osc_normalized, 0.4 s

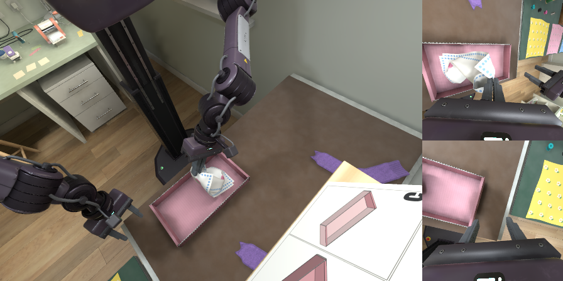R 406 -366 145, 26 0 -97, 34 -94 9, 61. L 443 -123 197, 2 -52 -86, -12 -85 51, 2. Base. Camera 696 -196 736, -46 28 -84, 68 72 -14

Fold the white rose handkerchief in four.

[0.000, 0.000, 0.000, 0.000, 0.000, 0.000, -0.10, -0.034, 0.217, 0.427, 0.095, -0.224, -0.220, 1.00, 0.000, 0.000, 0.000]
